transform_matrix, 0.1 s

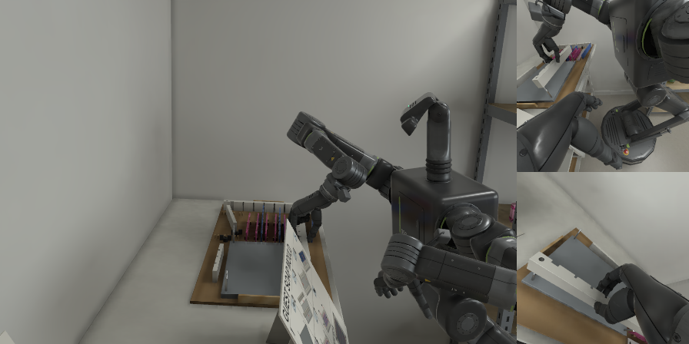R 383 -55 125, 1 -10 -99, 97 -23 3, 14, tips 15 32 124, 24 61 126, 6 62 125, -10 43 56, -22 42 51. L 210 260 96, -49 -8 -87, -15 99 0, 96, tips 15 12 123, 21 -106 124, 4 -106 125, -13 -107 122, -28 -104 102. Base. Camera 740 1249 659, -17 -95 -25, -99 16 4
right matrix: 0.232 0.973 0.010 0.383 0.968 -0.230 -0.101 -0.055 -0.096 0.033 -0.995 0.125; gripper: 0.014; thumb: 0.015 0.032 0.124; index: 0.024 0.061 0.126; middle: 0.006 0.062 0.125; ring: -0.010 0.043 0.056; little: -0.022 0.042 0.051
left matrix: -0.856 -0.149 -0.495 0.210 -0.128 0.989 -0.076 0.260 0.501 -0.002 -0.866 0.096; gripper: 0.096; thumb: 0.015 0.012 0.123; index: 0.021 -0.106 0.124; middle: 0.004 -0.106 0.125; ring: -0.013 -0.107 0.122; little: -0.028 -0.104 0.102
base: 0.000 0.000 0.000

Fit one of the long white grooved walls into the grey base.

right matrix: 0.224 0.974 0.018 0.383 0.969 -0.221 -0.105 -0.055 -0.099 0.041 -0.994 0.122; gripper: 0.000; thumb: 0.019 0.054 0.116; index: 0.022 0.048 0.121; middle: 0.005 0.051 0.120; little: -0.021 0.042 0.051
left matrix: -0.856 -0.149 -0.495 0.210 -0.128 0.989 -0.077 0.260 0.501 -0.002 -0.865 0.096
